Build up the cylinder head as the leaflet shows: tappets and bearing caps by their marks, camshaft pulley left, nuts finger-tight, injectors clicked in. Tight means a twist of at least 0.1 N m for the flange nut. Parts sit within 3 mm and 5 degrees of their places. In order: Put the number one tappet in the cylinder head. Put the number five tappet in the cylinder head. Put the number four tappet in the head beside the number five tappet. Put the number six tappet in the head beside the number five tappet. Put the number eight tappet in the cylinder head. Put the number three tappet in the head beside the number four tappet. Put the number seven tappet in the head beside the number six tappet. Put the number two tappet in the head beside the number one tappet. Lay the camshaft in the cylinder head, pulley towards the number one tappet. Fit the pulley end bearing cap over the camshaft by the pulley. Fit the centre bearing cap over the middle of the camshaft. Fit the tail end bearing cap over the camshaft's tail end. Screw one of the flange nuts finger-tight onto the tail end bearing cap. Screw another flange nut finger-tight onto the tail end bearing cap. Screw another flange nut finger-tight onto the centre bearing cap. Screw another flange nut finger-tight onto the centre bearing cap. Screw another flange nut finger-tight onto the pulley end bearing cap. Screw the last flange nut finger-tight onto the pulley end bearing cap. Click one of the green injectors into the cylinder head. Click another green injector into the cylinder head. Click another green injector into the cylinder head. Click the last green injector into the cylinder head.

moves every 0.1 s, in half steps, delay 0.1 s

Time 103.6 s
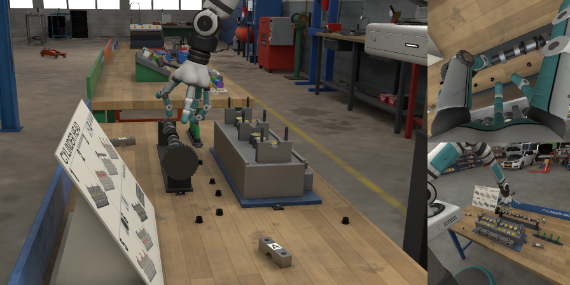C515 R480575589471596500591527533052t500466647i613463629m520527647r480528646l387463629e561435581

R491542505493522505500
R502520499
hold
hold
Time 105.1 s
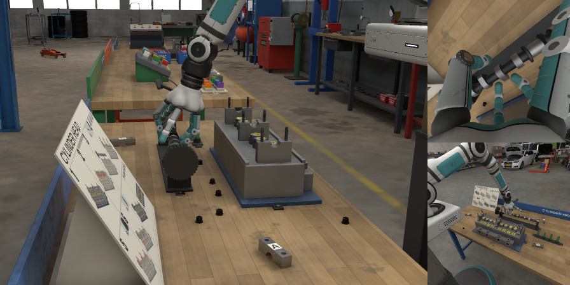C515 R476590591469595501594531510052t500466647i613463629m520527647r480528646l387463629e554446583

R503524501
R502512499
hold
hold
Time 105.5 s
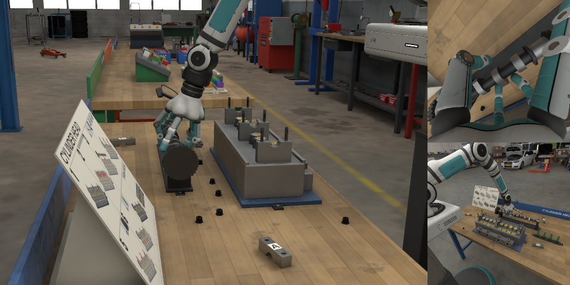C515 R476595591468595501594531510052t500466647i613463629m520527647r480528646l387463629e552451583

R503498501
Rt500502500m499499500r501499500
Rt500506500m497496500r503496500
Rt500509500m495493500r505494500
Rt500510500m494491500r506492500
Rt500511500m493490500r507491500
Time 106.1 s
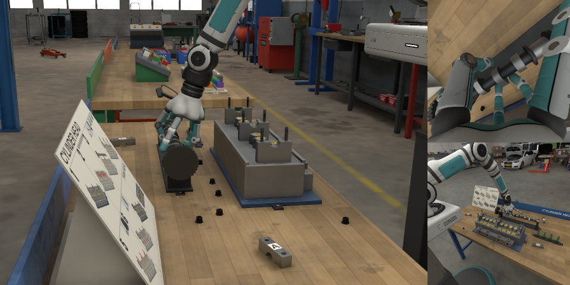C515 R476595591468595501594531510041t500473647i613463629m517523647r483524647l387463629e552451583

Rt500505500m494491500r507490500
Rt500506500m500500499r503496500
Rt500506497i499500501m495495497r503496497l500500501
Rt500518490i497501503m489488491r509489491l504501503
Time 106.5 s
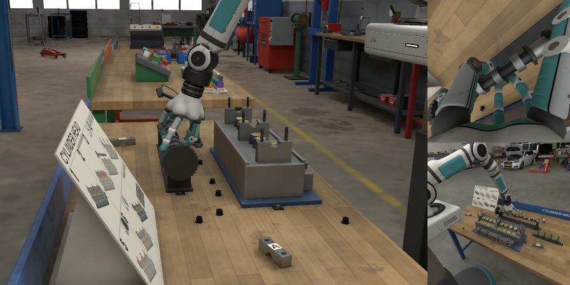C515 R476595591469595501594531510027t500480647i613463629m514517648r487517648l387463629e552451583

Rt500523485i493502506m486482488r513483487l506502505
Rt500521486i492503507l508503507
Rt500521486m486483488l506502505
Rt500521487i494502505l504501503
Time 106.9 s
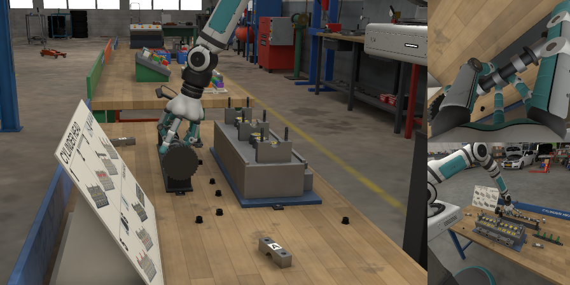C515 R476595591469595501594531510023t500483646i606465635m513516646r488516646l397466637e552451583

Rt500524484i494502505m484482486r514482486
Rt500526481i494502504m483480484r516480484l501501501
Rt500529479i497501502m481478482r517478482l501501501
Ri498500501
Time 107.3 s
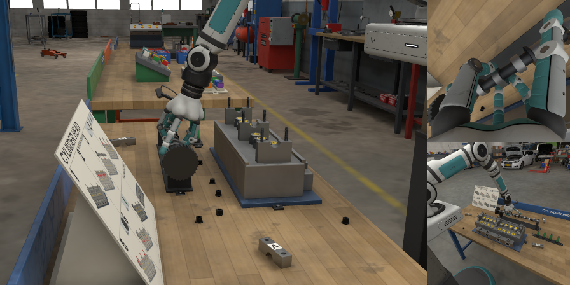C515 R476595591469595501594531510023t500483646i601467640m513515646r488516646l399467639e552451583

Ri497501502
R504490501
R504486501
R503478501502500499500
R504464501503500501500
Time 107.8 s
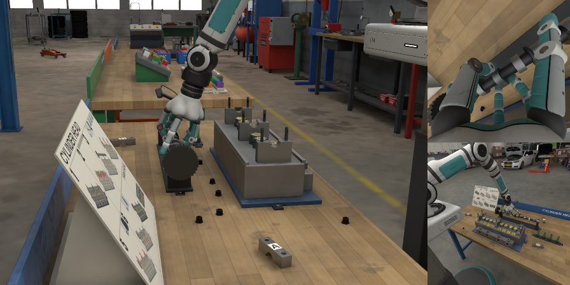C515 R476595591469595501595531510022t500483646i596469642m513516646r488516646l400468640e552451583

R504444499503500503500
R504426499503500503500t500526480m481476480r518476481
R518408496
R531404493
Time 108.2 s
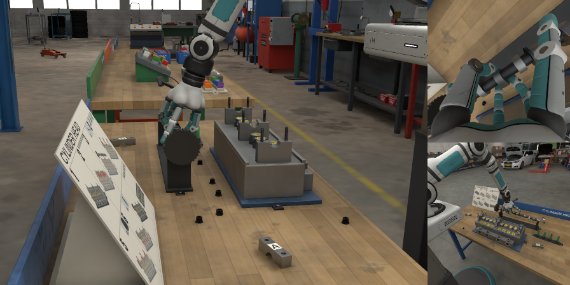C515 R477585591468595503594532511023t500485645i596469642m512518647r487517646l400468640e555444582

R545412488
R555426486498500501500
R564434483t500525482m481474479r520477480
R568440484
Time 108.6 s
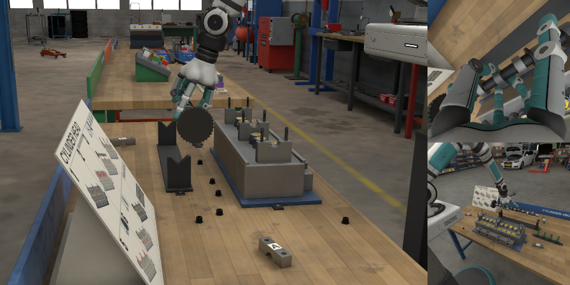C515 R487570588467594502594532511023t500485645i596469642m512518647r487518647l400468640e565429580

R572446482499498498500
R574448481497498499500
R574450481
R577452483
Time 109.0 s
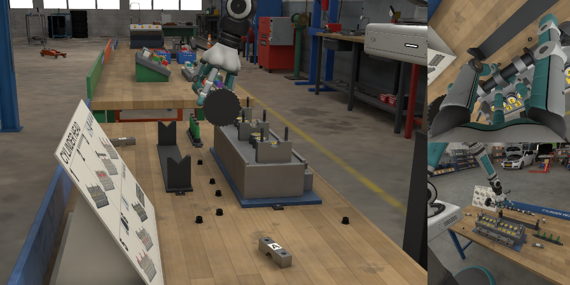C515 R502560584467594501594533511023t500485645i596469642m512518648r488518647l400468640e577417578

R579456482497500499500
R578460480
R580470481
R582484481t500524483m480474478r520476479
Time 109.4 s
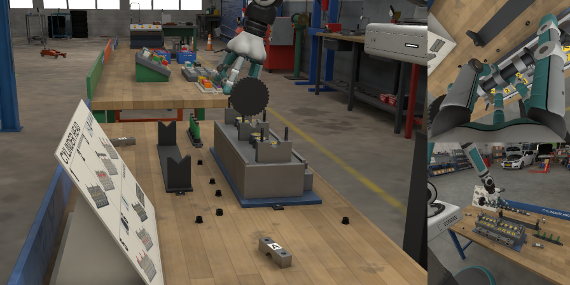C515 R518553580467594500594533511023t500485645i596469642m512518648r488518647l400468640e590407576

R579508482502500499500
R565530485504500499500
R545554490506500498500
R527564499508500499500
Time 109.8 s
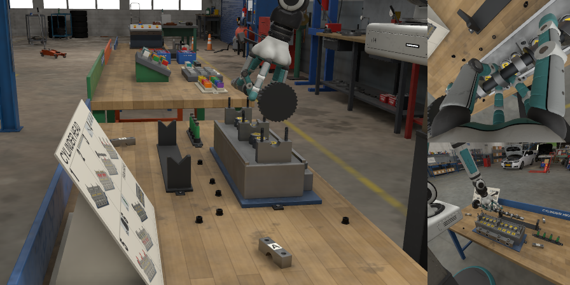C515 R532558575467594501594532511023t500485645i596469642m512518648r488518647l400468640e595405574

R514556503506502500500
R508536505504502501500t500526480m482475480r517476482
R508512504
hold
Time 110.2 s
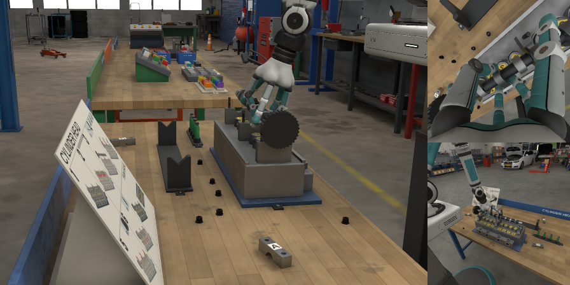C515 R534570575467594506594532512023t500485645i596469642m512518648r487518647l400468640e583412572

hold
hold
hold
hold
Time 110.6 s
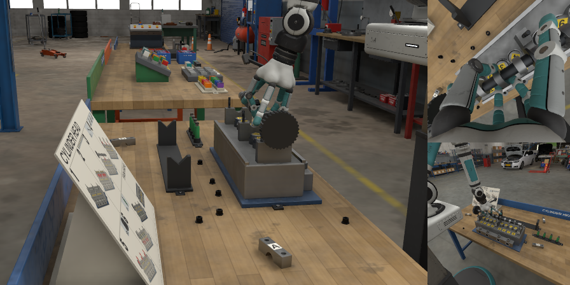C515 R534570575467594506594532512023t500485644i596469642m512518648r487517647l400468640e582412572

hold
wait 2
R504492505502498495500
R500492506501496491500
R499494504501496491500
